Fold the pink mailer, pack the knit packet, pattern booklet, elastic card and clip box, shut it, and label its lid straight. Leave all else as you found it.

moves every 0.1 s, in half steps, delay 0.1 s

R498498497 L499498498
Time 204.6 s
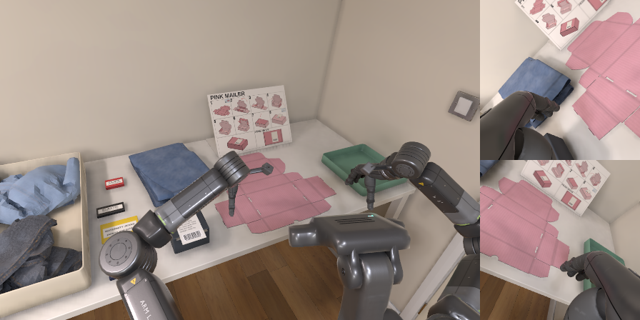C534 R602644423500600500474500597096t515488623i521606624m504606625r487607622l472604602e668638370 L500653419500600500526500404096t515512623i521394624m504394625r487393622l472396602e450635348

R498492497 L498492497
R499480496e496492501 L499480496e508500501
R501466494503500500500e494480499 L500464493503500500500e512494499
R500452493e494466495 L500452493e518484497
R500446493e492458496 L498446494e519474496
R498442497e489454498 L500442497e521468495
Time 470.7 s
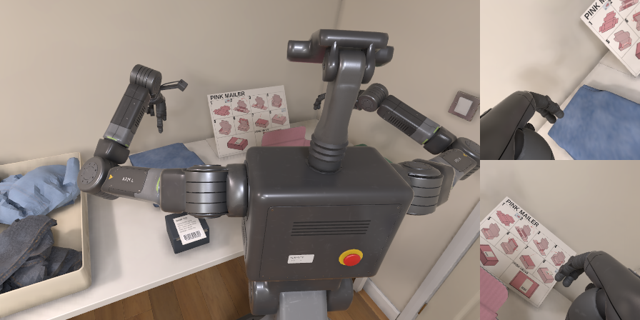C534 R587618508479591537454458578059t515509624i524584625m507584625r490540566l479539560e666608424 L437621479500600500518500402074t515498625i523409626m507409626r490460566l479461560e420620396

L473528500500496500500
L441560500500492500500
L417584500500488500500
L414584500500488500500
L418582499500488500500
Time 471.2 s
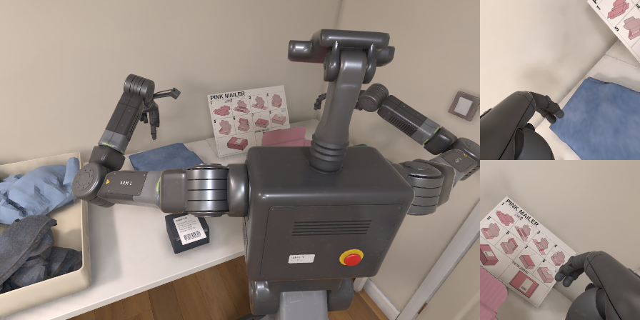C534 R587618508479591536454458578059t515509624i524584625m507584625r490540566l479539560e666608424 L428631480500600500522500402074t515498625i523409626m507409626r490460566l479461560e418622390

L421580499501488502500
L420582501501488502500
L421582502501488502500
L421582502501488502500
L421582502501488502500
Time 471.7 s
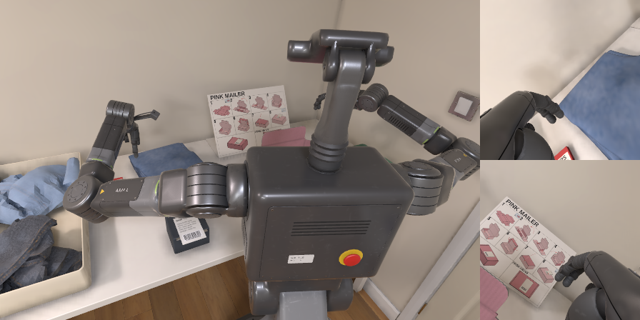C534 R587618508479591537454458578059t515509624i524584625m507584625r490540566l479539560e666608424 L408651480500600500532500405074t515498625i523409626m507409626r490460566l479461560e417626382

L420582501500488500500
L420580501500488500500
L421582502501488502500
L425576502501490502500
L451550500
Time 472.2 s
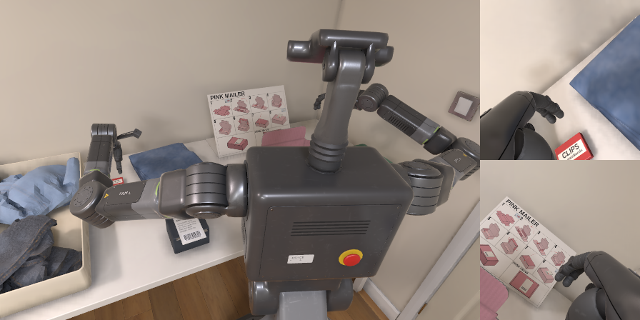C534 R587618508479591537454458578059t515509624i524584625m507584625r490540566l479539560e666608424 L388672480501600500541500409074t515498625i523409626m507409626r490460566l479461560e420631383

L480518499501496502500
hold
hold
hold
hold
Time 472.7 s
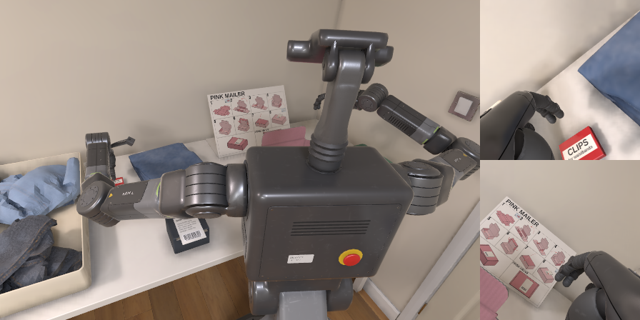C534 R587618508479591537454458578059t515509624i524584625m507584625r490540566l479539560e666608424 L381679480500600500544500410074t515498625i523409626m507409626r490460566l479461560e421632386

L499538498
L497574500
L499574498
L500542500
L502520499
